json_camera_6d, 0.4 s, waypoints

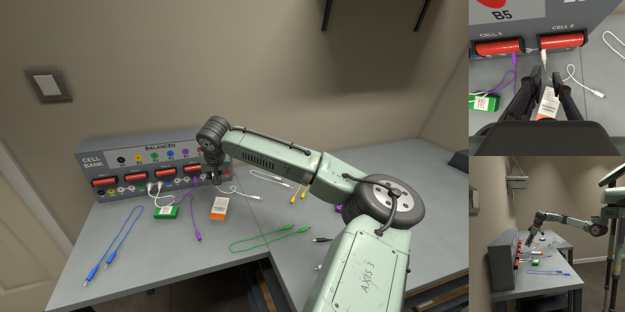R -68 72 691, -8 51 86, 99 -8 13, 20. Base. Camera 519, 0 -85 -53
{"arm": {"position": [-0.068, 0.072, 0.691], "rotation": [-0.138, -0.856, 0.497, 0.988, -0.081, 0.135], "gripper": 0.020}, "base": [0.000, 0.000, 0.000]}

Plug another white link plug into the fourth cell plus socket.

{"arm": {"position": [-0.032, 0.075, 0.623], "rotation": [0.468, -0.721, 0.510, 0.868, 0.268, -0.418], "gripper": 0.020}, "base": [0.000, 0.000, 0.000]}
